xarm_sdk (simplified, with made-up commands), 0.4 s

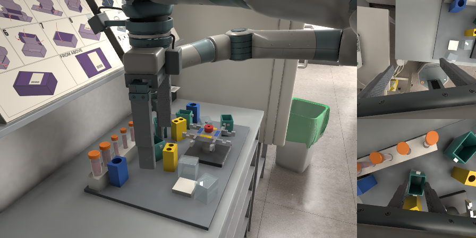R 752 -194 985, 0 0 -100, -65 -76 0, 43. L 635 204 1231, 0 0 -100, 0 -100 0, 128. Base. Camera 523 620 1484, 15 -88 -45, -99 -16 -2
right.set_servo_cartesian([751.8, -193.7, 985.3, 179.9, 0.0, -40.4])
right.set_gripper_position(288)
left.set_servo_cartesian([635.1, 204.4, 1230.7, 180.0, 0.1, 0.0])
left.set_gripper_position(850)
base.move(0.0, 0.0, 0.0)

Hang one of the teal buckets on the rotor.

right.set_servo_cartesian([751.3, -193.8, 1047.2, 179.9, -0.2, -40.5])
right.set_gripper_position(236)
left.set_servo_cartesian([635.3, 204.3, 1230.6, 180.0, 0.1, 0.0])
base.move(0.1, 0.0, 0.0)
